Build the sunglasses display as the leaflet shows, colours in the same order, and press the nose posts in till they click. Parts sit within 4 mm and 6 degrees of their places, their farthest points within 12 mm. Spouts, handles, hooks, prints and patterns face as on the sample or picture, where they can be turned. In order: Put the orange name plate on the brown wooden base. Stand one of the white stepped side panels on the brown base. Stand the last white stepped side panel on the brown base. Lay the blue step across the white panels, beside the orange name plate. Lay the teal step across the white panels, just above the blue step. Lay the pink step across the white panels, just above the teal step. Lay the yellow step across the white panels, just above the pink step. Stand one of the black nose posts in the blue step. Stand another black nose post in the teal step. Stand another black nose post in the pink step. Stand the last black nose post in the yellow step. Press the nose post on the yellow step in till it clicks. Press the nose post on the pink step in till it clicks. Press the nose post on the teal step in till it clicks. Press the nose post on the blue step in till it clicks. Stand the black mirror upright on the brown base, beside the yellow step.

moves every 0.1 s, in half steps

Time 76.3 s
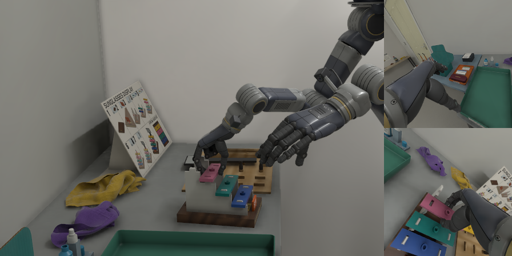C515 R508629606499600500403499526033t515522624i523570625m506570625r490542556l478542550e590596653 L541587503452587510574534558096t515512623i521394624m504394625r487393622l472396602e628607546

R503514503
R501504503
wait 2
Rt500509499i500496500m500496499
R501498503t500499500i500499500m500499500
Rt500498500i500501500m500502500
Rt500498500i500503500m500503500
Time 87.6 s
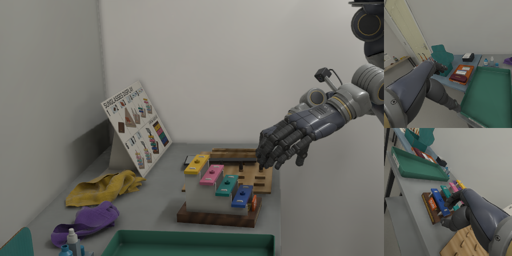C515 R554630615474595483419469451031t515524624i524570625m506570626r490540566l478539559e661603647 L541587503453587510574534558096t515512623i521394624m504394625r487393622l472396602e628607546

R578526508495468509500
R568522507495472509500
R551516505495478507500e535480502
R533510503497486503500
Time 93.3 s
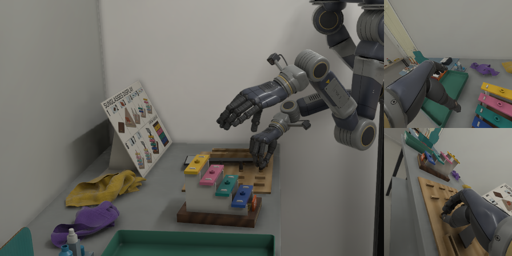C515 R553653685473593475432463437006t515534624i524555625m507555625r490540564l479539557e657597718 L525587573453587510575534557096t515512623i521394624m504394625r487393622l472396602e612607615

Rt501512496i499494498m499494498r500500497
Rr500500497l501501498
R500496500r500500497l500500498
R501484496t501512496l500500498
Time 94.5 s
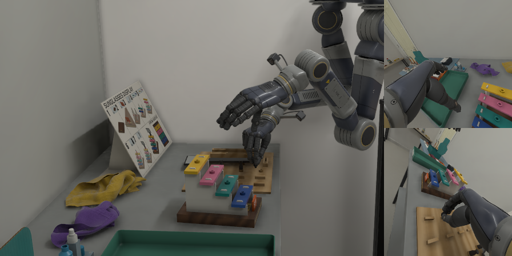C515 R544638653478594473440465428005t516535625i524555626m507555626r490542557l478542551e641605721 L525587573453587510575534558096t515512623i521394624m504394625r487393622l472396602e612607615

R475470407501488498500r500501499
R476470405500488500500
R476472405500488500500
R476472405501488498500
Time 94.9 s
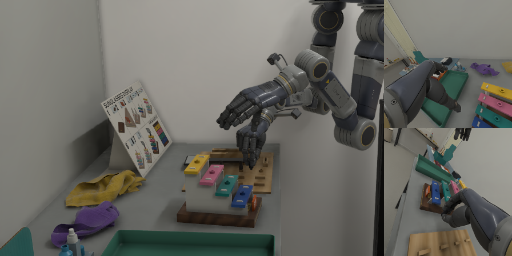C515 R539633633481594473447467422005t516535625i523555626m507554626r490542556l478542551e611608728 L525587573453587510575534558096t515512623i521394624m504394625r487393622l472396602e612607615

R477474403501488498500
R475478400500486500500
R475486400498486499500
R477500407499488497500
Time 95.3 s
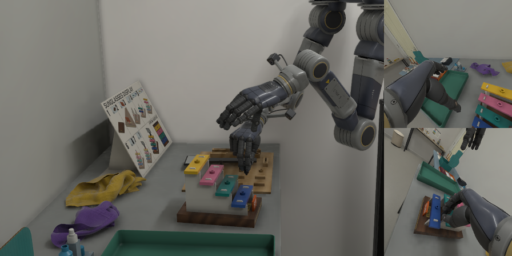C515 R533629611484595472455468417005t516535625i523555626m507554626r490543556l478542551e583601721 L525587573453587510575534558096t515512623i521394624m504394625r487393622l472396602e612607615

R481514419501490498500
R488526449498494499500
R497528478
R502518494
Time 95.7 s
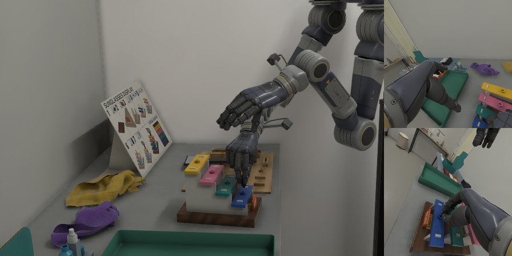C515 R530635602486595472458469415005t516535625i523555626m507554626r490543556l478542551e575595712 L525587572453587510575534558096t515512623i521394624m504394625r487393622l472396602e612607615

hold
hold
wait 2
R501500503
hold
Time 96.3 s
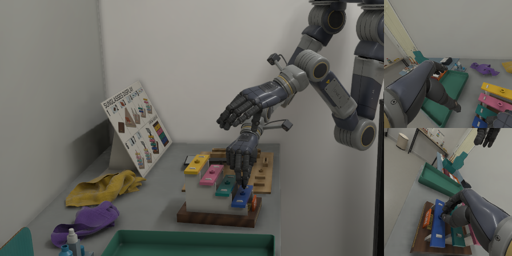C515 R530635602486595471458468415005t516535625i523555626m507554626r490543556l478542551e576595712 L525587572453587510575534558096t515512623i521394624m504394625r487393622l472396602e612607615

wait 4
R503498503
Ri499493497
hold
hold
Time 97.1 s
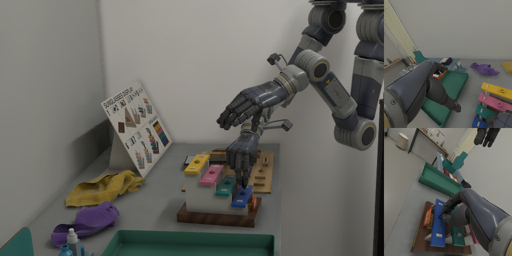C515 R530635602486595471458468415005t516535625i524555625m507554626r490543556l478542551e576595712 L525587572453587510575534558096t515512623i521394624m504394625r487393622l472396602e612607615

R502502501499500502500
R500504500498500506500
R498506499
R498504499
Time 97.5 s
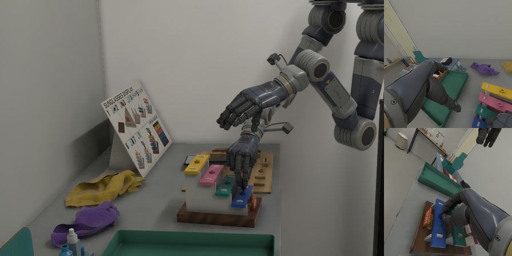C515 R530637601484594471458467415005t516535625i524555625m507554626r490543556l478542551e576595712 L525587572453587510575534558096t515512623i521394624m504394625r487393622l472396602e612607615

R496504499
R498504499
R502506501
R503508503
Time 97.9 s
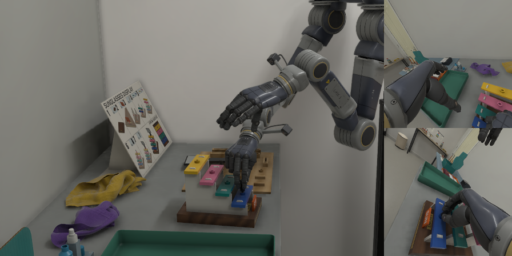C515 R529638601484594471459467415005t516535625i524555625m507555626r490543556l478542551e576595711 L525587572453587510575534558096t515512623i521394624m504394625r487393622l472396602e612607615

hold
hold
hold
Rt501508498i499497499m499496498
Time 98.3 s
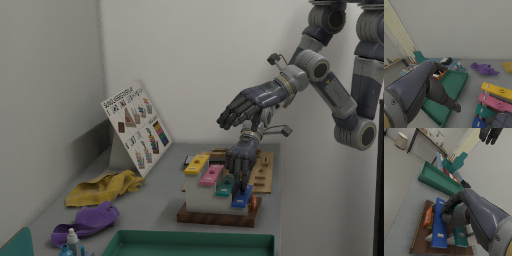C515 R529639601484594471459467415005t516535625i524555625m507555626r490543556l478542551e576595711 L525587572453587510575534558096t515512623i521394624m504394625r487393622l472396602e612607615

Rt499500500i500499500m500499500
Rt500498500i500501500m500502500
Rt500497500i500503500m500503500
Rt500497500i500504500m500504500
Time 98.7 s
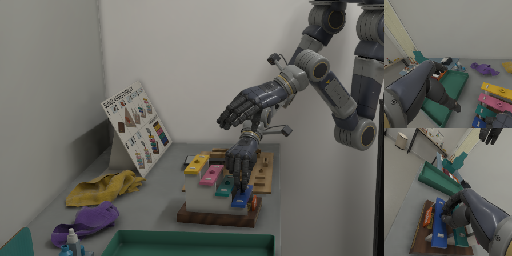C515 R529639601484594471459467415010t515532625i524557625m507557626r490543556l478542551e576595711 L525587572453587510575534558096t515512623i521394624m504394625r487393622l472396602e612607615

Rt500494500i500508500m500510500r500499502l500499501
R502496501t500497500i500508500m500510500r500497503l501497503
Ri499505500m500506500r500498506l500499504
Rr500499504l500499503
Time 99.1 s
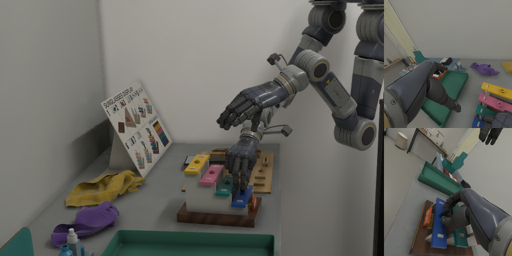C515 R529638601484594471458467415022t515528625i524565625m507566626r490540560l478540554e576595711 L525587572453587510575534558096t515512623i521394624m504394625r487393622l472396602e612607615

R503498503498500499500t500501500m500499500r500500503l500501504e510506497
Rr500500502l501499504e525514490
Rr500500502l501499504e531516485
Rr500500502e529514483
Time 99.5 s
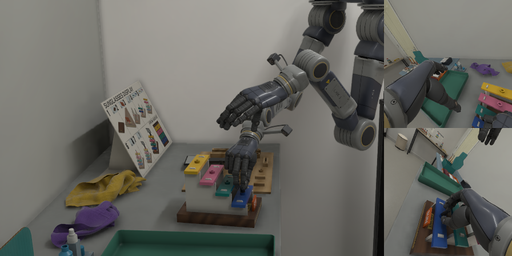C515 R529638601484594470458466416021t515529625i524565625m507565626r490540563l479539558e581597709 L525587573453587510575534558096t515512623i521394624m504394625r487393622l472396602e612607615

Rr500500502e529512483
Rr500500502e530510481
Re528510480
Rr500500501e526508479
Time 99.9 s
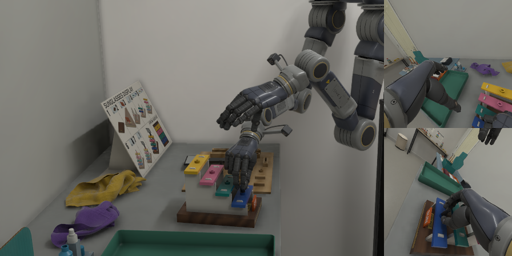C515 R529639601484594470458466416021t515529625i524565625m507565626r490540565l479539559e587600706 L525587572453587510575534558096t515512623i521394624m504394625r487393622l472396602e612607615

Re526506479
Re524504479
Re524502479
hold
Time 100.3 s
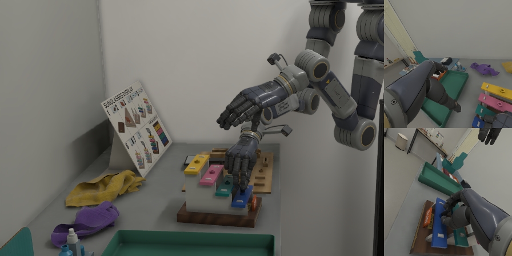C515 R530638601484594470458466416021t515529625i524565625m507565626r490540566l479539559e593601701 L525587572453587510575534558096t515512623i521394624m504394625r487393622l472396602e612607615

Re508500490
hold
hold
hold
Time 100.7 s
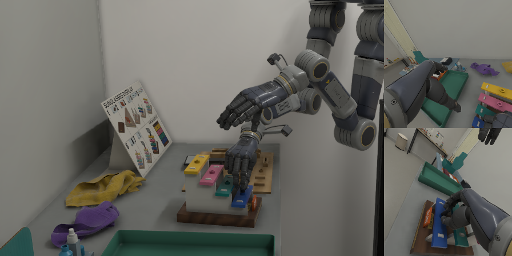C515 R529638601484594470458466416021t515529625i524565625m507565626r490540566l479539559e594601700 L525587572453587510575534558096t515512623i521394624m504394625r487393622l472396602e612607615

R501480503502500501500t500495500i500505500m500505500
R501462504
R502452518499504502500
R504454537499506502500
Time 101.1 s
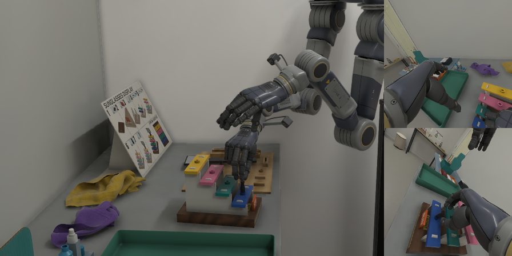C515 R529631604483594471457466416030t515524625i524570625m507570626r490540566l479539559e595602701 L525587572453587510575534558096t515512623i521394624m504394625r487393622l472396602e612607615

R507470570500508500500
R511490597498512499500
R511504610498512499500
R511510610498512499500
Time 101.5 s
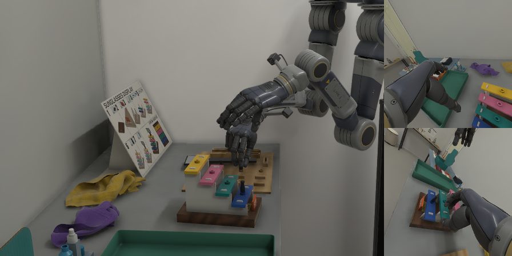C515 R531629624481594471450465420031t515524625i524570625m507570626r490540566l479539559e604607712 L525587573453587510575534557096t515512623i521394624m504394625r487393622l472396602e612607615

R511514610500514500500
R511516610500514500500
R511516608497512501500
R511516608497512501500
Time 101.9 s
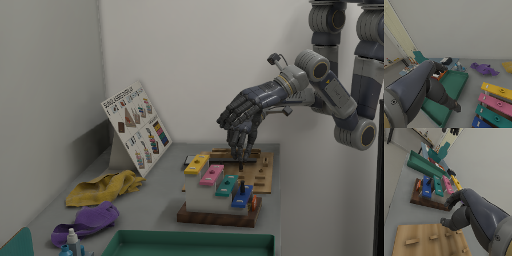C515 R533632648477593472443464426031t515524625i524570625m507570626r490540566l479539559e619609724 L525587573453587510575534558096t515512623i521394624m504394625r487393622l472396602e612607615

R511516610500514500500
R509516609500514500500
R509516607500512500500
R510520605500512500500
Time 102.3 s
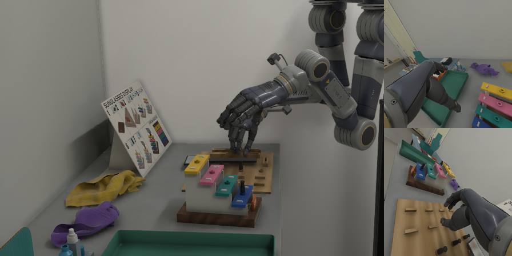C515 R535636671474593474436463432031t515524625i524570625m507570626r490540566l479539559e633607731 L525587573453587510575534557096t515512623i521394624m504394625r487393622l472396602e612607615

R510530599498512499500
R508538585497510501500
R506538557499508502500
R504534531
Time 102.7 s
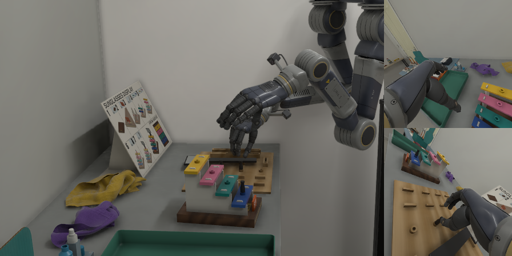C515 R536643687472593474432462438031t515524625i524570625m507570626r490540566l479539559e642604733 L525587573453587510575534557096t515512623i521394624m504394625r487393622l472396602e612607615

R502522511
hold
hold
hold
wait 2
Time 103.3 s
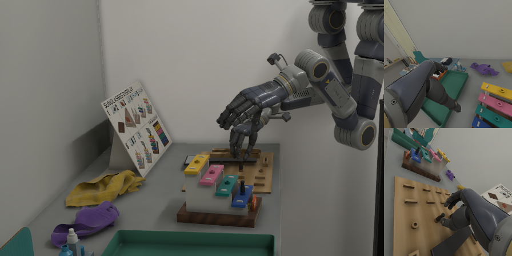C515 R536645688472593475432462437031t515524625i524570625m507570626r490540566l479539559e642604733 L525587573453587510575534557096t515512623i521394624m504394625r487393622l472396602e612607615

hold
R503498499
hold
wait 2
R499516502t500508500i500495500m500494500
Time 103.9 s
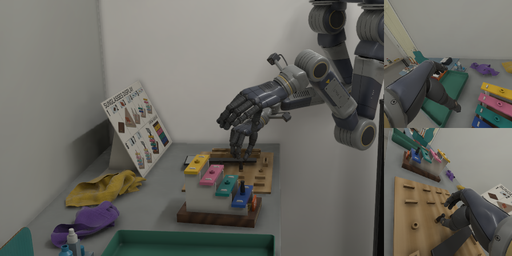C515 R536645687472593475432462437031t515524625i524570625m507570626r490540566l479539559e642604733 L525587573453587510575534557096t515512623i521394624m504394625r487393622l472396602e612607615

R499530502501500498500
R499534502i500495500m500494500
R499528502t500506500i500494500m500494500
R502516501t500506500i500495500m500494500
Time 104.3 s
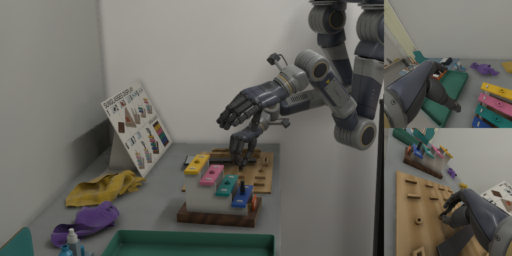C515 R536652688473593475431463437017t515532625i524564626m507563626r490540566l479539559e641605733 L525587573453587510575534557096t515512623i521394624m504394625r487393622l472396602e612607615

Rt500501500i500494500m500494500
R503502499t500499499i500494499m500493499
Ri500494499m500494499
Ri500495500m500494500
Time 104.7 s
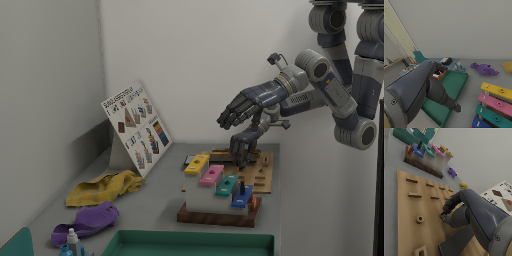C515 R536653688473593475431463437009t515533624i524557625m507556626r490540566l479539559e641605733 L525587573453587510575534557096t515512623i521394624m504394625r487393622l472396602e612607615

Rt500504499i499500500m500499499
Rt501511498i499499499m499498498r500501499l500500499
Rt502516496i499497498m499496497r500500497l501500497
Ri499494498m499494497
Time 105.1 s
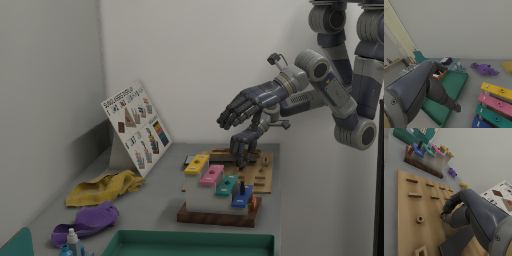C515 R536653688473593475431463437006t515535624i523557625m506555625r490540565l479539558e641605733 L525587573453587510575534557096t515512623i521394624m504394625r487393622l472396602e612607615

Ri499493498m500493497r500500497
Rt501513496r500500497l501500497
hold
R500496500r500500497
R499484496r499500497l500500498
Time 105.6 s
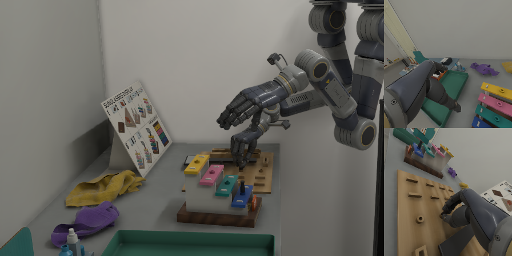C515 R536652688473593475431463437005t515535624i524556625m507555625r491540560l480539554e641605733 L525587573453587510575534557096t515512623i521394624m504394625r487393622l472396602e612607615

R498468489
R494456462500496500500
R489452435500490500500r500501498l500501499
R485452416500488500500
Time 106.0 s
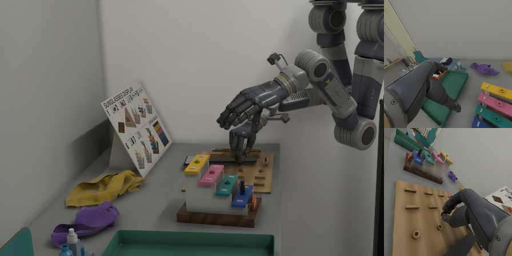C515 R534644680474593474434463435005t515535624i524556625m507555625r490540558l479539553e637606732 L525587573453587510575534558096t515512623i521394624m504394625r487393622l472396602e612607615

R483454409501488498500
R482454405501488498500r500502499l500501499
R482454405503488499500
R484454406502488501500
